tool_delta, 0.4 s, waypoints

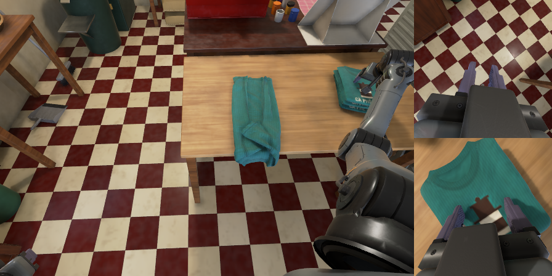R 689 590 648, 32 84 43, 81 0 -59, 79. L -449 564 -1, -44 82 37, 69 5 72, 28. Base. Head -52 58. Camera 1446, 0 85 53, 100 0 0

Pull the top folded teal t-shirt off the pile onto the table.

R463487481500499500500 L500498500 B500500500
